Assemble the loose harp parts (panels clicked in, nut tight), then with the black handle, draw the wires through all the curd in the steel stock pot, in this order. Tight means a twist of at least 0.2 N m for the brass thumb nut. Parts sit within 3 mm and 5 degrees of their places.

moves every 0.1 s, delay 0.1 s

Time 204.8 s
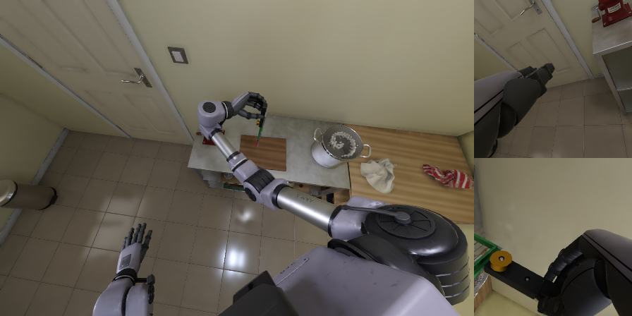C569 R523637353594526478522504598019t515529624i522563625m505563625r488562622l469562609e519631277 L409686221500600500540500408028t555396574i530357597m505350606r480356597l456380589e451629124 E468569

R476525506r500493497l498498500
R473535507501500502500r500493498l498498500
R476544507502500505500r500493498l498497499
R487550504503500509500r500493498l498497499
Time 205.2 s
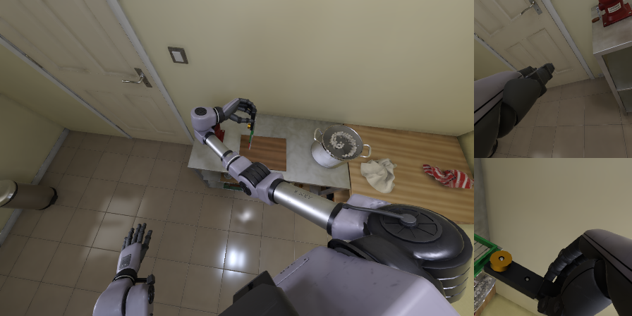C569 R512654356593531478522504598019t515529624i522563625m505563625r488562622l469561609e514624282 L409686221500600500540500408028t555396574i530357597m505350606r480356597l456380589e451629124 E468569

R498553500503500512500r500493497l498498500
R510552497503500514500r500493497l497499500
R518551496503500515500r500493498l497499500
R527544494504500516500r500494498l498498500
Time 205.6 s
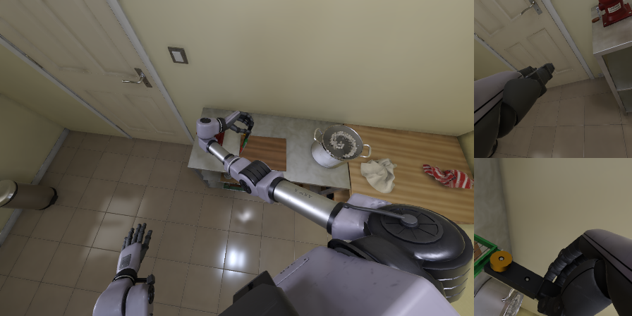C569 R516674355586547479522504598019t515529624i522563625m505563625r488562621l469561609e517628280 L409686221500600500540500408028t555396574i530357597m505350606r480356597l456380589e451629124 E468569

R535537492505500518500r500494498l497498500
R542527490505500519500r500493498l498498500
R546520489505500521500r500494498l498498499
R548523487505500522500r500493498l498497499
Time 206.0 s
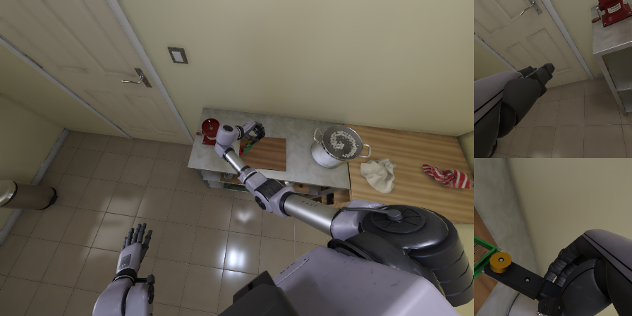C569 R532688351569571483521503598019t515529624i522563625m505563625r488562622l469562609e534644266 L409686221500600500540500408028t555396574i530357597m505350606r480356597l456380589e451629124 E468569

R547525488506499522500r500493498l497498500
R544529489506499522500r500493498l497499500
R541532490505500521500r500493497l497498500
R538535491505500521500r500493497l497498500
